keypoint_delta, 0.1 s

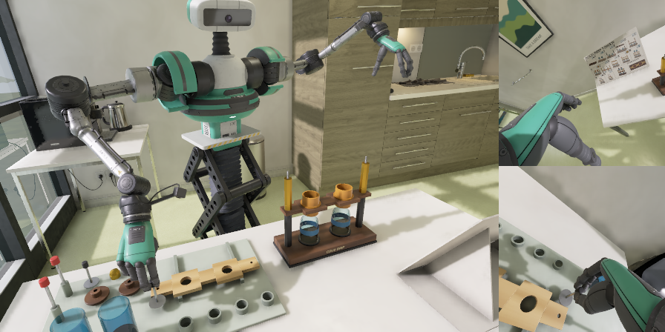R -248 472 489, -1 100 1, 23 1 -97, 4, tips 16 37 124, 24 55 126, 6 57 125, -10 41 58, -21 40 52. L 520 104 1096, 0 100 0, -61 -1 79, 96, tips 15 12 123, 21 -106 124, 4 -106 125, -13 -107 122, -28 -104 102. Base. Camera 1309, -2 38 92, 100 5 0

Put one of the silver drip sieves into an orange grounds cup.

R512469504502500496500500505t502513495i498493497m500493496r500501499l500501499 L500500500 B500500500
